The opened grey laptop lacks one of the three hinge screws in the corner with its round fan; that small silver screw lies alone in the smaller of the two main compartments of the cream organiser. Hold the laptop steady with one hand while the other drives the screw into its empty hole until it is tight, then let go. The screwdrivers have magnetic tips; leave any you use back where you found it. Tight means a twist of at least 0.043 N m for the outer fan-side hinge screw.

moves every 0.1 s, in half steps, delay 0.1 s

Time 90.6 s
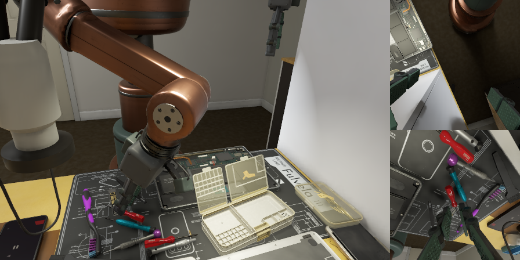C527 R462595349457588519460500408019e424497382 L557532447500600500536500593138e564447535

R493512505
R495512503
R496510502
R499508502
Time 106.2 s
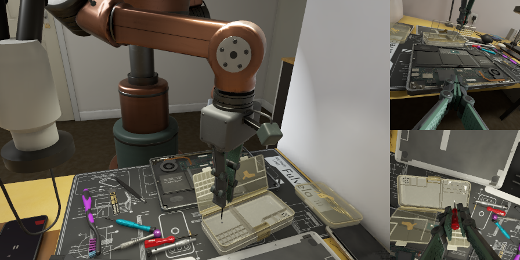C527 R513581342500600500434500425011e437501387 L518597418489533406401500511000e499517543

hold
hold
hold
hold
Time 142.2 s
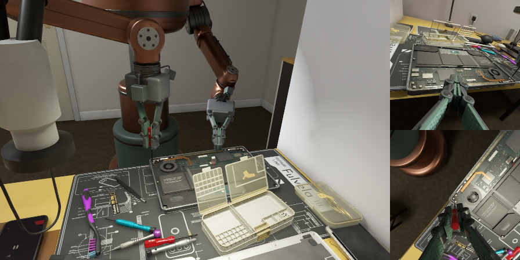C527 R469584396500600499597500475011e386489388 L518597417489533406401500511000e499517543

R503498500500338500500e549430419
R501498498500338500500
R500500500500338500500
R500500500502338501500e555442444
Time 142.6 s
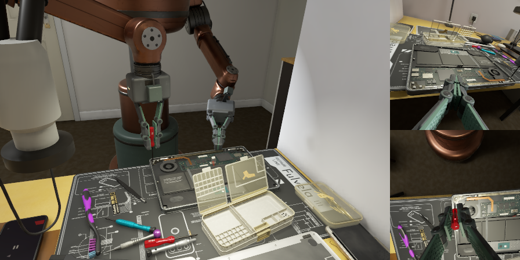C527 R470584396500600499583500555011e393478375 L518597417489533406401500511000e499517543

R502500501502338501500 L500508503
R503500502502346501500
R503498502500386500500
R502498501500430500500
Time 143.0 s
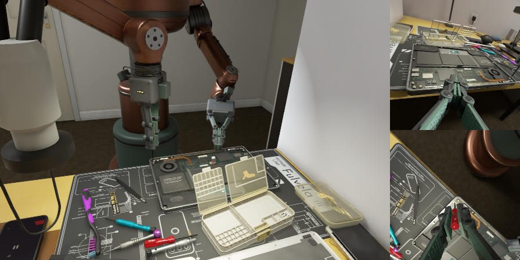C527 R470584396500600500509500600011e403468365 L518597417489533406401500511000e499517543

hold
R500500500
hold
hold
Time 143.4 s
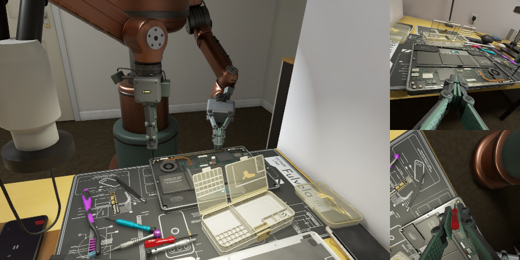C527 R470584396500600500495500600011e404467364 L518597417489533406401500511000e499517543

R501504498
R501508498500508500500
R500508497500546500500
R498506499500590500500e467532525
R498502499500626500500
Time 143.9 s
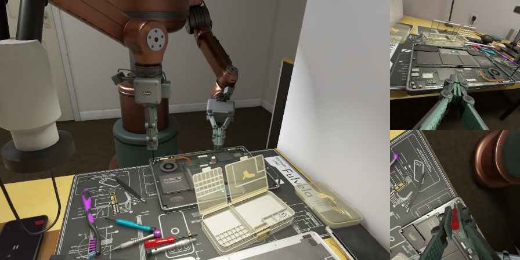C527 R470584396500600500504500600011e403469365 L518597417489533406401500511000e499517543

R497502498500646500500
R497504498500652500500e446554552
R497504498500656500500
R497504498500656500500
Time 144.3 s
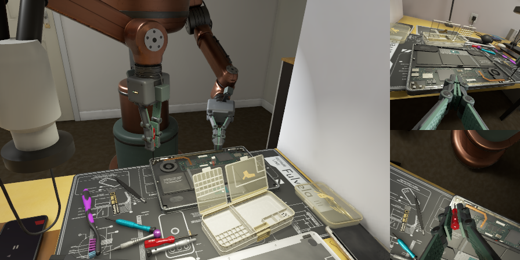C527 R470584396500600500569500572011e395476372 L518597417489533406401500511000e499517543

R496504499500654500500e446568574
R497504500500640500500
R497504500500622500500
R497504500499606502500
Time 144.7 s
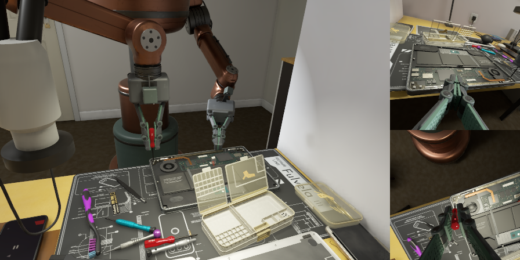C527 R470584396500600500599500513011e390483380 L518597417489533406401500511000e499517543

R497504500499596502500
R497504500500594500500
R497504500500592500500e481548569
R497504500500592500500
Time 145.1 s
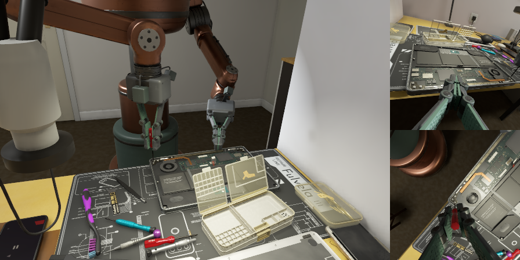C527 R470585396500600500590500456011e385492391 L518597417489533406401500511000e499517543

R497504500500592500500
R499504502500592500500
R499504502500592500500 L499510504
R499504502500592500500
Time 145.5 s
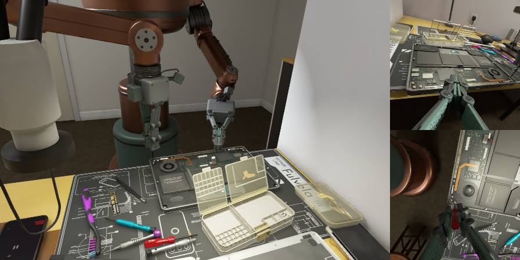C527 R470585396500600500560500420011e383499401 L518597417489533406401500511000e499517543

R499504502500592500500
R499504502500592500500
R499504502502592501500
R499506502502592501500e514544588
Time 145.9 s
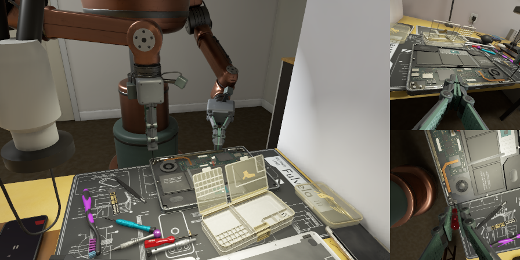C527 R470585396500600500523500403011e383503410 L518597417489533406401500511000e499517543

R499506502500592500500
R499506502500592500500
R498506503500592500500
R498506503500592500500
